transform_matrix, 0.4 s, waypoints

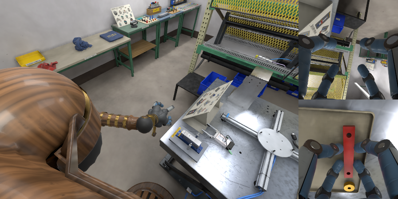R 547 -656 22, 0 0 -100, 77 64 0, 37, tips 0 -27 179, 30 0 179, 0 29 179, -28 0 179. L 561 237 229, 82 0 -58, -49 52 -70, 72, tips 0 46 179, 46 0 179, 0 -45 178, -45 0 179. Base. Camera 98 43 922, 53 38 -76, 57 -82 0
right matrix: -0.639 0.769 -0.001 0.547 0.769 0.639 0.003 -0.656 0.002 0.001 -1.000 0.022; gripper: 0.037; thumb: 0.000 -0.027 0.179; index: 0.030 0.000 0.179; middle: 0.000 0.029 0.179; ring: -0.028 0.000 0.179
left matrix: -0.300 -0.493 0.817 0.561 -0.853 0.522 0.002 0.237 -0.428 -0.696 -0.577 0.229; gripper: 0.072; thumb: 0.000 0.046 0.179; index: 0.046 0.000 0.179; middle: 0.000 -0.045 0.178; ring: -0.045 0.000 0.179
base: 0.000 0.000 0.000

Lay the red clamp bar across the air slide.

right matrix: -0.639 0.769 0.000 0.547 0.769 0.639 0.002 -0.656 0.002 0.001 -1.000 0.022; gripper: 0.017; thumb: 0.000 -0.019 0.176; index: 0.019 -0.001 0.175; middle: 0.000 0.017 0.175; ring: -0.017 0.001 0.175
left matrix: -0.300 -0.493 0.817 0.561 -0.853 0.522 0.002 0.237 -0.427 -0.696 -0.577 0.229; index: 0.046 0.001 0.179; ring: -0.046 -0.001 0.178
